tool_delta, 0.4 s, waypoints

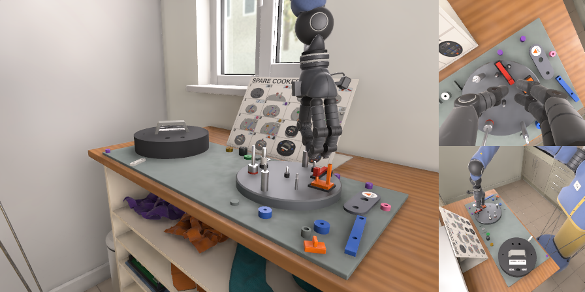R 218 175 596, 7 99 -7, 15 -8 -99, 12, tips 0 -18 177, 15 17 178, -15 16 178. Base. Camera 278, 0 27 96, 100 1 0

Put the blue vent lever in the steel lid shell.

R502501483500500500499t500500500i500500500m500500500 B500500500
